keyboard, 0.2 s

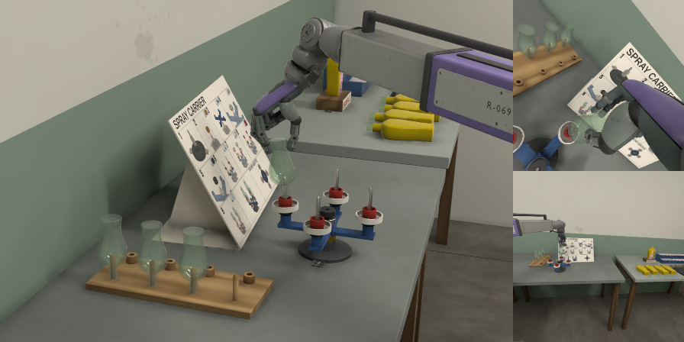R 51 503 1588, 16 99 -1, -98 16 12, 28, tips 15 23 122, 24 65 123, 6 67 123, -8 29 64, -17 31 57. Base. Camera 720, 1 33 94, 100 -2 0

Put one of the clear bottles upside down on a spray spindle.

> d1 f2 s1 j1 x15
